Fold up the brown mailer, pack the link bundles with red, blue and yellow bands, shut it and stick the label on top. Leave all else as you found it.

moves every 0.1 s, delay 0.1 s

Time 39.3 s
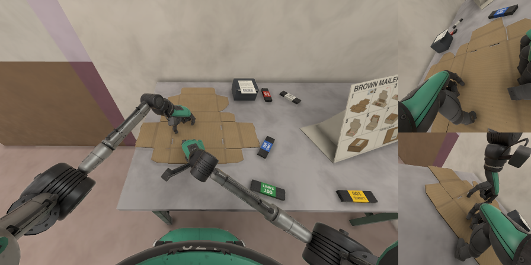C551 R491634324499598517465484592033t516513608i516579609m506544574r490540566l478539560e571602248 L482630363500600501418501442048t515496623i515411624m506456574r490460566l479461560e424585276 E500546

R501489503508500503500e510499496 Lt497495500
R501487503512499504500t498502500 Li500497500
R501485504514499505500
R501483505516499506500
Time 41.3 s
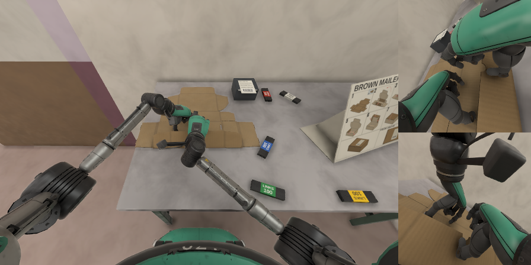C551 R496622352505585553509447584031t514516608i516579609m506544574r490540566l478539560e557603251 L482630363499600500419500442048t514496623i516409623m506456574r490460566l479461560e424585276 E500546

hold
R500499493500496499500t501498501e513499499 Li500500501
R500492476500490499500e528501490
R502492461500484500500t501498501e542500480 Lt498499501
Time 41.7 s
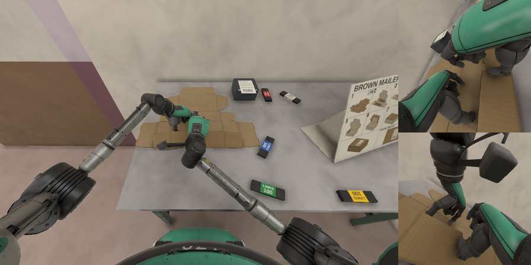C551 R497620348503585553504447585032t515514609i516579609m506544574r490540566l478539560e562603250 L482630363500600501418500442048t514496623i515410624m506456574r490460566l479461560e424585276 E500546

R506501454500480500500e551497473
R517509461500478500500t501499500e561489476 Lt498498501i500500501
R532511474500478500500t501501499e570478482
R545509487498480500500e573466491 Lt498497500
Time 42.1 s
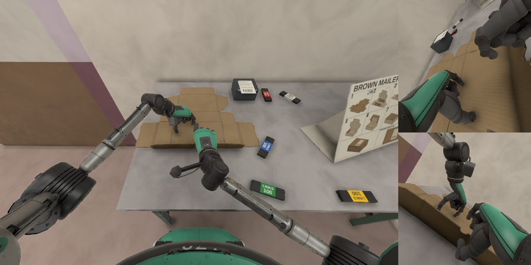C551 R503621332488584552480446582033t516513609i516579609m506544574r490540566l478539560e585599241 L482630363500600501418500442048t514496624i515411625m506456574r490460566l479461560e424585276 E500546

R552506495495483499500e570456498 Li501499500
R555506500493486497500e563449504 Li501499499
R556506503491488496500
R551507504489487495500
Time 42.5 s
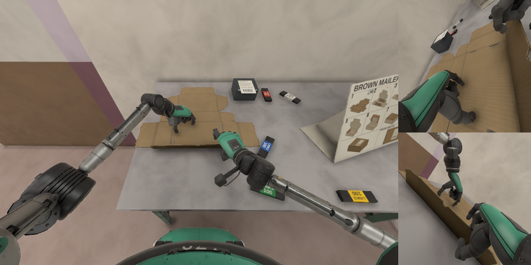C551 R521623330481588544463452580032t516514608i516579609m506544574r490540566l478539560e605585240 L482630363500600501419500442048t514496623i515410624m506456574r490460566l479461560e424585276 E500546

R542507505488485494500
R528507506488482493500 Lt498496501
R511506506489481492500
R499506506490480492500 Lt498495501i500500501
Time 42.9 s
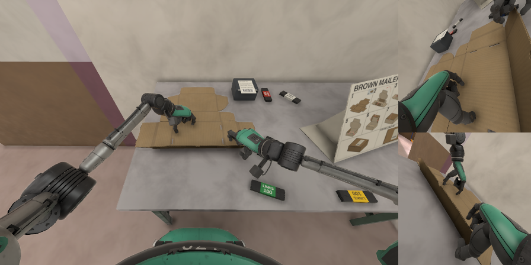C551 R537626331483596524440471574032t516514608i516579609m506544574r490540566l478539560e620560250 L482630363499600501419500442048t514496624i515410624m506456574r490460566l479461560e424585276 E500546

R494503507492479494500
R495498509495478497500
R496494512498478499500
R495493512499476500500
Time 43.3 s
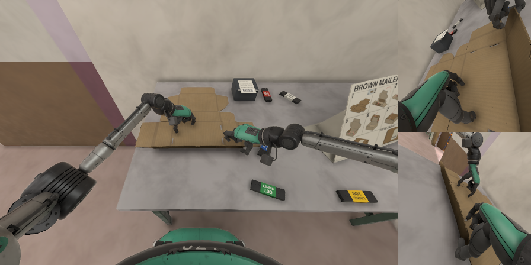C551 R536626334483598512419479555032t516514608i516579609m506544574r490540566l478539560e618553261 L482630363500600501418500442048t514496624i515410624m506456574r490460566l479461560e424585276 E500546

R494494512499471500500 Lt499495500i501500500
R492494514499467500500
R489494516500466501500t499500500
R484493518500472501500 Li501501500
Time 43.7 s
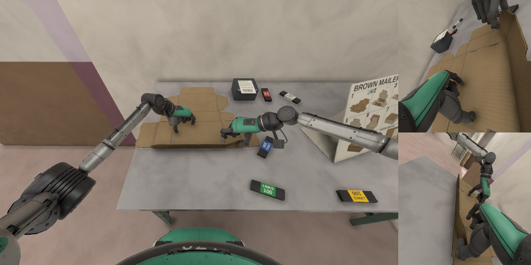C551 R534624338481598505405480522033t516514609i516579609m506544574r490540566l478539560e613556267 L482630363499600501419500442048t514496624i515410624m506456574r490460566l479461560e424585276 E500546

R480494520500483500500
R476496520500496500500 Li500501500
R474498519500507501500
R474502515500513505500 Lt498494500
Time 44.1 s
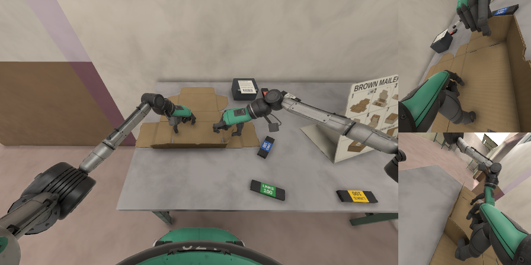C551 R524621345479598502403479506033t516514609i516579609m506544574r490540566l478539560e602560279 L482630363499600501418500442048t514496624i515410624m506456574r490460566l479461560e424585276 E500546

R475507510501516511500t499501499 Li500501501
R475510503502518512500 Lt499493500
R474510498502522506500
R476505496501520502500e507490499
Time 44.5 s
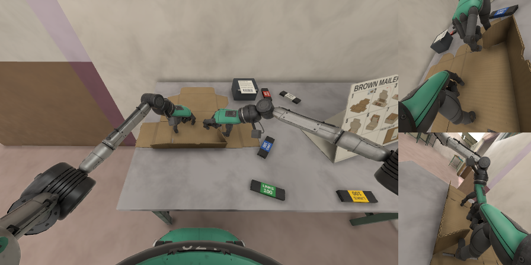C551 R514624347469594511410467530032t515514608i516579609m506544574r490540566l478539560e602564276 L482630363500600501418500442048t514495623i515410624m506456574r490460566l479461560e424585276 E500546

R485502497501512501500 Li500502500
R495501500500504501500 Lt499493500
R500502501t501500501
Lt499492501
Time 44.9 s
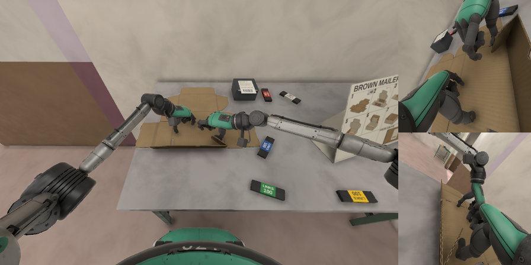C551 R510624346469594514414466539032t515515608i516579609m506544574r490540566l478539560e603561277 L482630363500600501418500442047t514495623i515409624m506456574r490460566l479461560e424585276 E500546

R507501504499496498500 Li501503501
R521500508498488494500
R533497507497483491500 Lt500491500i501503500
R537496501497484492500
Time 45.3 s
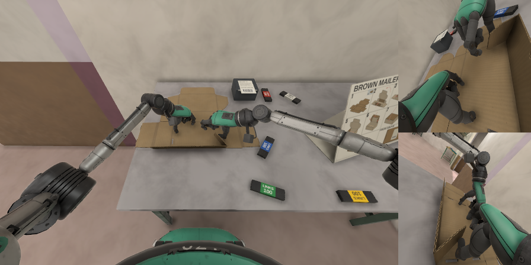C551 R518623347474596509408473527032t515515609i516579609m506544574r490540566l478539560e603561277 L482630363500600501418500442047t514495624i515410624m506456574r490460566l479461560e424585276 E500546

R536494498499489492500 Li500504500
R532489500502495492500
R529482513506500493500e512482497 Lt499490501
R525477532511504494500
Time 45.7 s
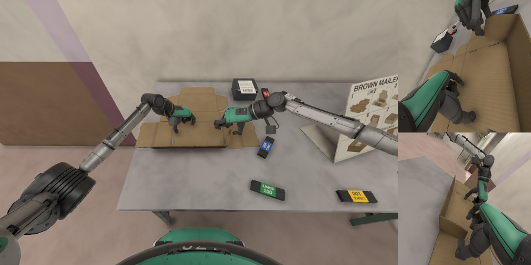C551 R531618348483598510403482518032t516515609i516579609m506544574r490540566l478539560e607556275 L482630363500600501418500442048t514495623i515410624m506456574r490460566l479461560e424585276 E500546

R522483549514504496500
R517499559514501498500 Lt500490500i501505501
R514516562512497499500
R512525560512495499500
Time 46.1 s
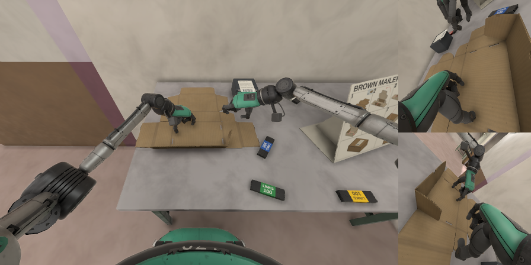C551 R540616370487595528403482516032t516515609i516579609m506544574r490540566l478539560e601558281 L482630363500600501418500442047t514495624i515410624m506456574r490460566l479461560e424585276 E500546

R509530547510494501500 Lt500489500
R505539525506494503500
R501541508503496503500
R498537499501498502500
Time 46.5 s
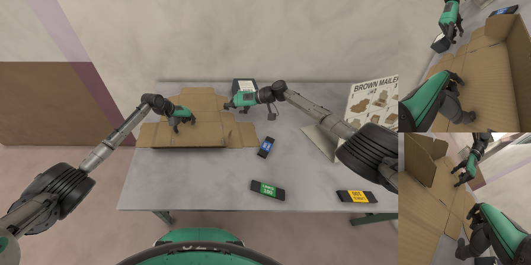C551 R542627382482592535403478507032t516515609i516579609m506544574r490540566l478539560e587563288 L482630363500600501418500442047t514495623i515410624m506456574r490460566l479461560e424585276 E500546

R494526499501499501500 Li500506500
R490514500
R487506501e497499502
R485505501e498499502
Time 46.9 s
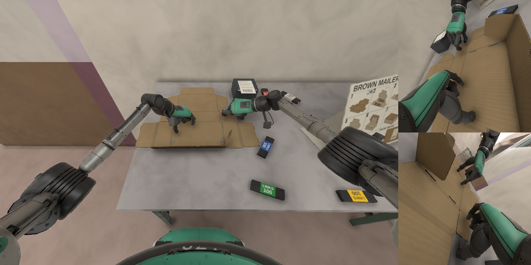C551 R540634381481591537403477505031t514515608i516579609m506544574r490540566l478539560e580568289 L482630363500600501418500442047t514495623i515410624m506456574r490460566l479461560e424585277 E500546

R488503501t502499501e500500501 Li501506501
R491500501e501501499
R492496501499499502500t503501500e502501499
R493491501500498504500e503500499
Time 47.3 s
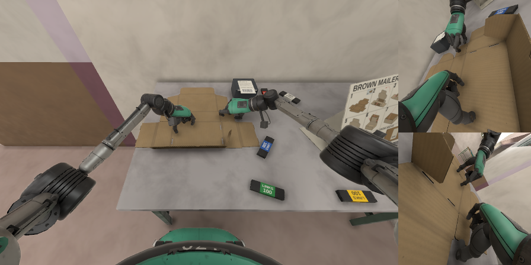C551 R537633381481591537403478505035t515511610i516579609m506544574r490540566l478539560e581567289 L482630363500600501418500442047t514496623i515411624m506456574r490460566l479461560e424585276 E500546

R492487500500497508500t503504499
R491484500501495513500t503505498
R489483499501494517500
R485481499502494518500t502506497
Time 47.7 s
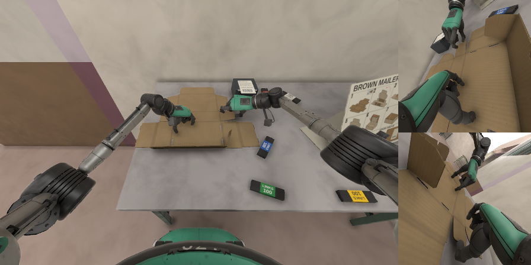C551 R537628381469588537406467501036t515511610i516579609m506544574r490540566l478539560e581567289 L481630363500600501418500442047t514496623i515411624m506456574r490460566l479461560e424585276 E500546

R479482499502494516500t502507497
R475485499501495513500t503506497
R471489500500498510500 Li502501500
R466496502499502505500t504502500 Li502500500
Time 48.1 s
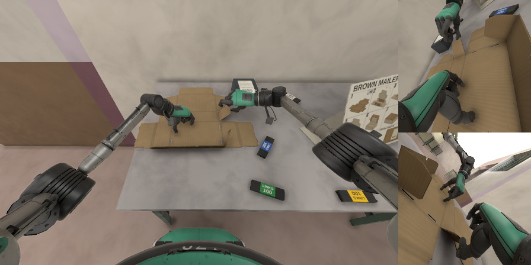C551 R529617381450578537415448493027t513519606i516579609m506544574r490540566l478539560e577567291 L481630363500600502419501442045t512495623i514414624m506456574r490460566l479461560e424585276 E500546

R464503504498508500500t505498502
R464510505498513496500t505495503e513511488 Li502500501
R466515506497518494500t504493503e513508489 Li502500501
R467513506497522493500t502495501e510502494
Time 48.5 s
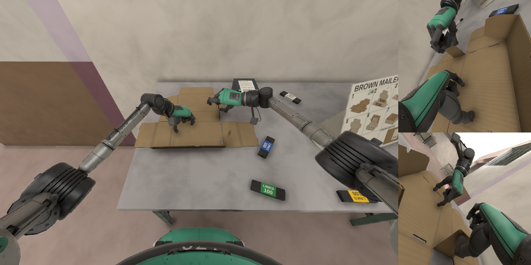C551 R516619382460581543412453508030t518516608i516579609m506544574r490540566l478539560e581570286 L482630363500600501419501442044t513494623i515413624m506456574r490460566l479461560e424585276 E500546

R473513505498520495500t500497501e506498498 Li501499500
R485507503t499498501e503497500 Li501498500
R496504502500504500500t498499500e502499500
Re501500499 Li501498500
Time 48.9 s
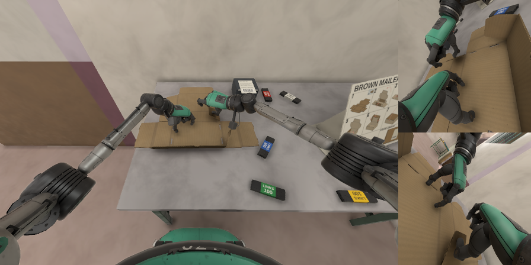C551 R510622383472583547413457524033t518513609i516579609m506544574r490540566l478539560e582570286 L482630363500600501419500442044t513494623i515413624m506456574r490460566l479461560e424585276 E500546

R500502502t499500500 Li501497500
Rt499500500
Rt499501500 Li501496501
Rt499501500 Li500496501
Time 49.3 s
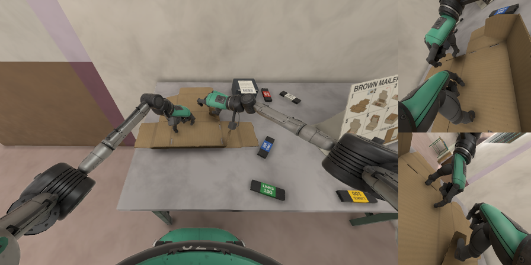C551 R510622383472583548413457525034t516513608i516579609m506544574r490540566l478539560e582570286 L481630363500600501419500442044t513494623i515413624m506456574r490460566l479461560e424585276 E500546

R508498502499497499500t499501500
R522492501498492497500 Li500495500
R535489502498489496500
R539493502498489496500 Li501494500
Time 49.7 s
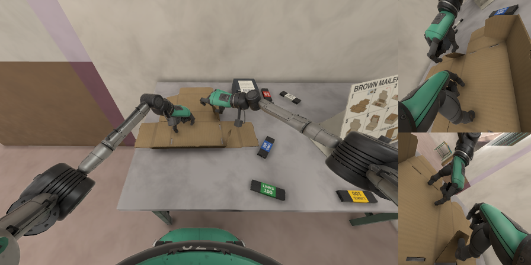C551 R515620383471585545411459519033t515514608i516579609m506544574r490540566l478539560e584568287 L482630363500600501418501442044t513493623i515413625m506456574r490460566l479461560e424585276 E500546

R540496500496492495500
R541493498494497494500
R545493493490502494500 Li501493499
R551498487485507494500e530480490
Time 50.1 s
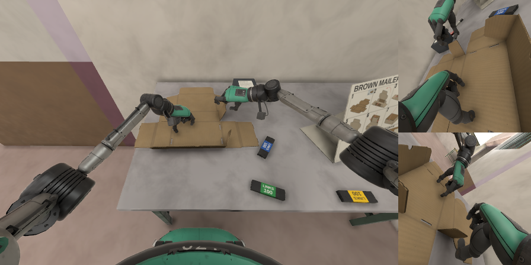C551 R534616380475590536406468515033t515514608i516579609m506544574r490540566l478539560e592563285 L481630363500600501418501442044t513493623i515412625m506456574r490460566l479461560e424585276 E500546

R553506481482511495500e532481486 Li500493499
R552514477481514497500
R547522474481515499500
R543525474482514500500 Li500497500
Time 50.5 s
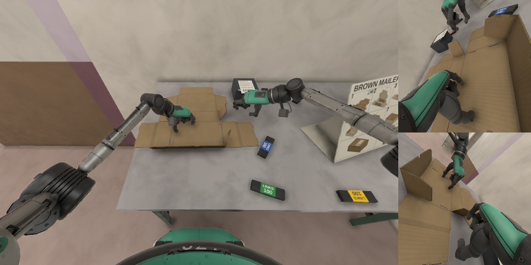C551 R553619371483597519409478536033t515514608i516579609m506544574r490540566l478539560e601558280 L481630363499600501418500442046t512494623i515409624m506456574r490460566l479461560e424585276 E500546

R532529479485511500500
R517531488491507500500 Li500498500
R503530496496503500500
R495525501
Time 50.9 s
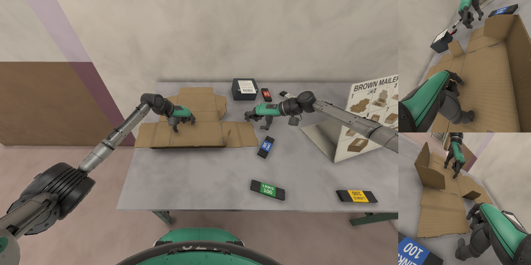C551 R564630363485599504415485551033t515514608i516579609m506544574r490540566l478539560e607559275 L481630363499600501418500442046t512494623i515409624m506456574r490460566l479461560e424585276 E500546

R491517502 Li500499501
R488509502500500501500e496502503
R486504501e499499501 Li500499501
R485503501500500501500e499500501 Li500499500
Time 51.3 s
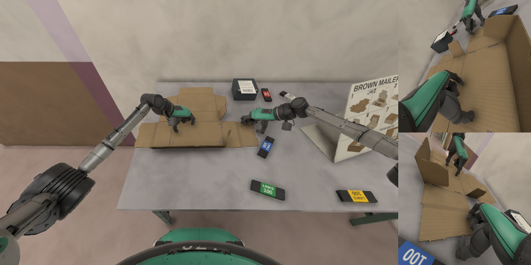C551 R561635363484599504416484551032t515514608i516579609m506544574r490540566l478539560e604562276 L482630363500600501418501442046t512494623i515409625m506456574r490460566l479461560e424585276 E500546

R488500502e500499500 Li500499500
R491495502t503501501 Li500500499
R497493502
R507495503t506504499 Li501499500
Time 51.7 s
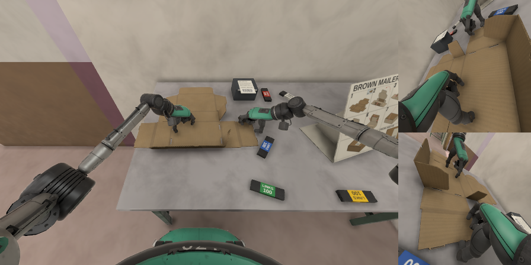C551 R558634362484599504416484551035t512512610i516579609m506544574r490540566l478539560e604561276 L481630363500600501418500442047t512495623i515410624m506456574r490460566l479461560e423585276 E500546

R510502502500500501500t505504498
R508510502
R498512502t499500500 Li500501501
R487508502t498499500
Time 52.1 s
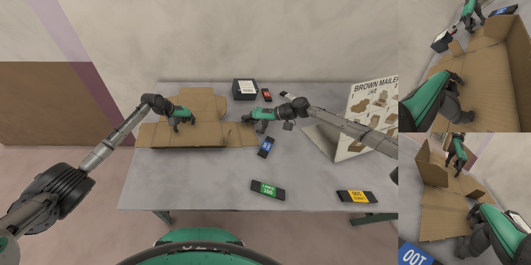C551 R561635362483598504416483551031t518516608i516579609m506544574r490540566l478539560e605561275 L482630363499600501418500442046t512494623i515409624m506456574r490460566l479461560e424585276 E500546

R485502501
R490498501500500501500 Li500501500
R493494502501500503500
R495489502503501506500t503502500 Li501501500
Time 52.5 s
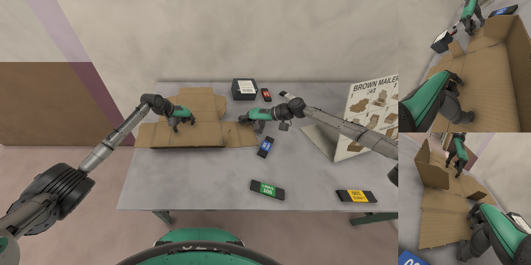C551 R558634362483598505416483551034t513512609i516579609m506544574r490540566l478539560e604561275 L481630363500600501418500442047t512495623i515410624m506456574r490460566l479461560e424585276 E500546

R494485501505501510500t504503500
R494481501507500513500t504503499
R493478500507500513500e509502487
R490475500507501512500t505504498e510499488
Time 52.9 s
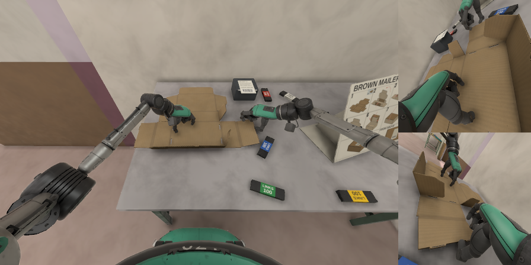C551 R557626362469594514420466549034t514513609i516579609m506544574r490540566l478539560e608563270 L481630363500600501418500442047t512495623i515410624m506456574r490460566l479461560e424585276 E500546

R487472501505501510500
R483471501504500508500
R479471501502500505500
R474473500501499503500t503501500
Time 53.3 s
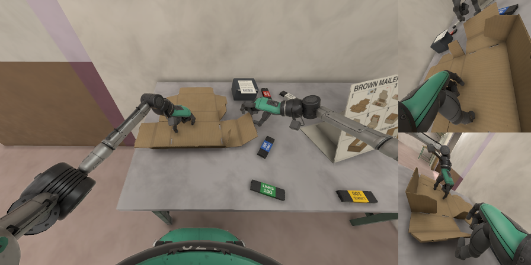C551 R551614362459589520425455547031t516516607i516579609m506544574r490540566l478539560e611561267 L482630363500600501418500442047t512495623i515410624m506456574r490460566l479461560e424585276 E500546

R469475500500496501500
R464478500500494501500 Li500502500
R460483500500494500500t501500501e493493514
R457488500499496500500t500500501 Li500503501
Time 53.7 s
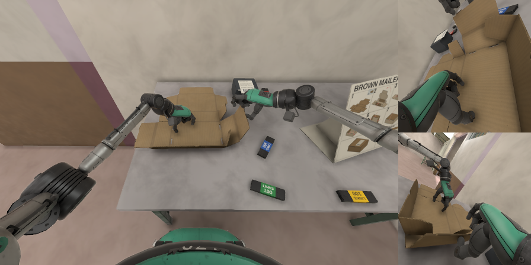C551 R540605361457588518423454543031t518516607i516579609m506544574r490540566l478539560e611559269 L482630363499600501418500442047t512495623i515410624m506456574r490460566l479461560e424585276 E500546

R455492501t499500501
R455496501t499500501
R455500501t499500501
R456503501t499500500
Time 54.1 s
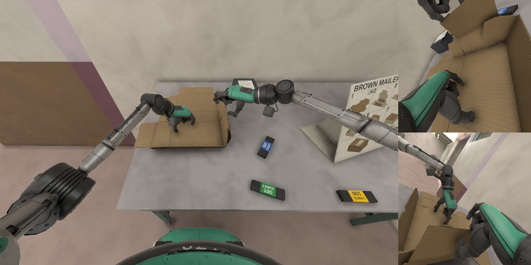C551 R519602361457589516421454541032t517515609i516579609m506544574r490540566l478539560e605558277 L482630363500600501418501442047t512495623i515410624m506456574r490460566l479461560e424585276 E500546

R465505502t499500500e486500514
R481503502e493498508
hold
hold
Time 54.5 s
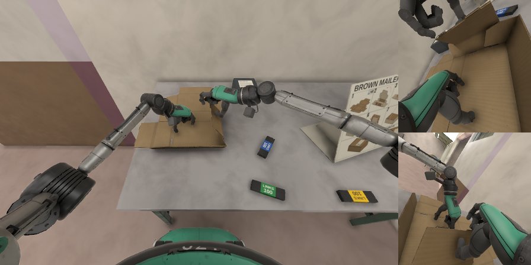C551 R510602360457589516421454541032t516514609i516579609m506544574r490540566l478539560e601557281 L482630363500600501418501442047t512495623i515410624m506456574r490460566l479461560e424585276 E500546

hold
Li501503500
hold
R500504504
R500505505
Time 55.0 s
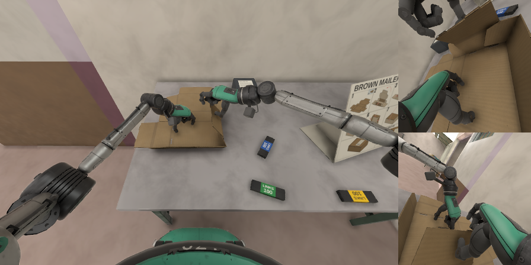C551 R510602360457589516421454541032t516515609i516579609m506544574r490540566l478539560e601557281 L482630363500600501418500442047t512495623i515410624m506456574r490460566l479461560e424585276 E500546

R499504504
R499502503500500500500t500500499 Li500504500
hold
hold
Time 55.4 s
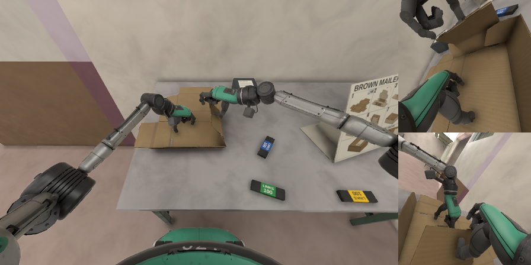C551 R510603361457589516421454541032t516515608i516579609m506544574r490540566l478539560e601558281 L482630363499600501418500442047t512495623i515410624m506456574r490460566l479461560e424585276 E500546

hold
R520498503t499495507i499505506
R540496504t498488514i499510514 Li501504501
R553497504t500489515i500508513
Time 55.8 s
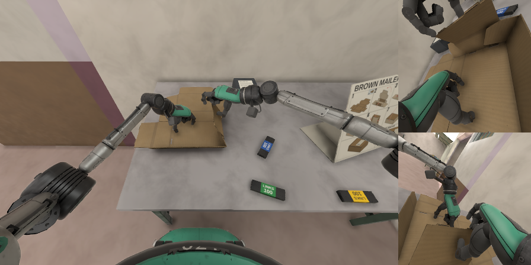C551 R518602361457589517421454541041t515509616i515585618m506544574r490540566l478539560e604558278 L482630363499600501418500442047t512495623i515410624m506456574r490460566l479461560e424585276 E500546

R552501503t500495509e516498483
R550504504i500500502e514496486 Li500505501
R545504504499499498500t501503500 L498512498
R532495503496499491500t501501499 L497493497
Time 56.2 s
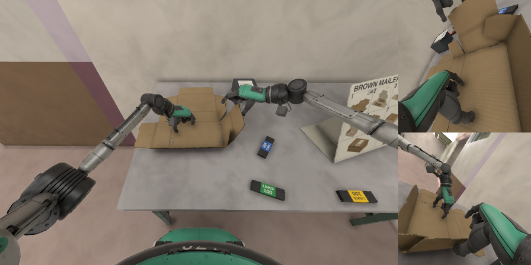C551 R538602362457589516421454541047t515504624i515589625m506544574r490540566l478539560e610557272 L482630363500600501418500442046t512494623i515410624m506456574r490460566l479461560e424585276 E500546

R515485503493499485500 L494472494500500499500
R484487500492500481500 L485455487502499497500t502500500i501502500
R459500495493501479500 L475454476503499495500t501508500i500497499
R444516495494502481500t497500500 L469461468503498494500t501510500
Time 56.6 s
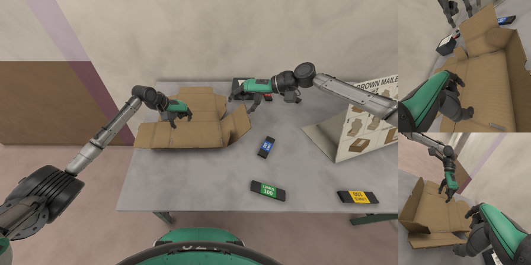C551 R536599360479598507413479544048t515504623i515589625m506544574r490540566l478539560e608548277 L476616356503600503419504442039t514489624i515414625m506456574r490460566l479461560e415584271 E500546

R443529499495504484500t499500500e466493533 L466470464503496494500i500497500
R450542504496507489500t497501500e462501530 L466484459504493494500
R460549506497508492500t499501500e462508524 L467499455505490493500e462502437
R472547505498507495500 L472513456504489493500e470501434
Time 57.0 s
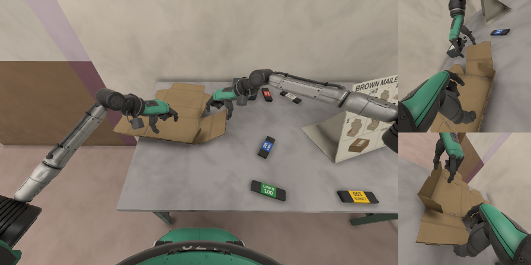C551 R518612361496600501414496551048t513504623i515589625m506544574r490540566l478539560e597547287 L465608343509599509424513437047t515495624i515410624m506456574r490460566l479461560e403584258 E500546

R482541503499505497500 L477521463503490494500
R491533502t502500500 L487516478502494497500
R498530501 L495508492
R501528500t501500500
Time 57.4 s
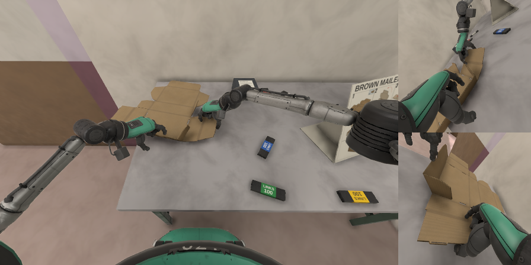C551 R512628363500600500417500555048t514504623i515589625m506544574r490540566l478539560e586554292 L458614331515598516432522430047t515496624i515410625m506456574r490460566l479461560e393584235 E500546

R500526500
R499517500
Ri500501500
Rt501501500
